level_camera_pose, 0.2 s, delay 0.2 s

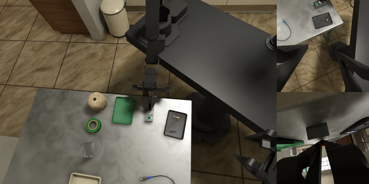R -29 642 175, -10 48 -87, 99 1 -11, 5. L 242 514 17, -43 87 25, 71 15 69, 66. Camera 676, -11 92 37, 99 12 0
R493661294490548413599501489005 L561628254457587525571515569066

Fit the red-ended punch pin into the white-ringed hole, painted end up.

R493661294490548413599501489020
